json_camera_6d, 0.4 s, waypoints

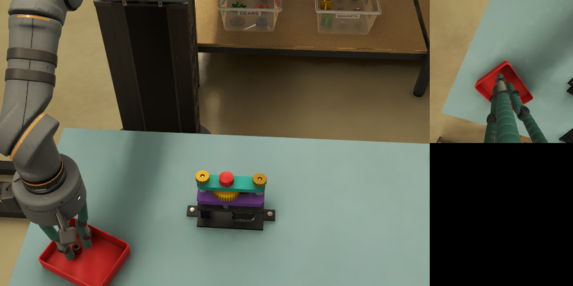R -249 179 943, 2 65 76, 36 -72 60, 24. Base. Camera 857, -2 -65 -76
{"arm": {"position": [-0.249, 0.179, 0.943], "rotation": [-0.933, -0.260, 0.248, 0.359, -0.717, 0.597], "gripper": 0.024}, "base": [0.000, 0.000, 0.000]}

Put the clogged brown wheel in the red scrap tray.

{"arm": {"position": [-0.251, 0.131, 0.887], "rotation": [-0.933, -0.260, 0.247, 0.358, -0.720, 0.595], "gripper": 0.024}, "base": [0.000, 0.000, 0.000]}
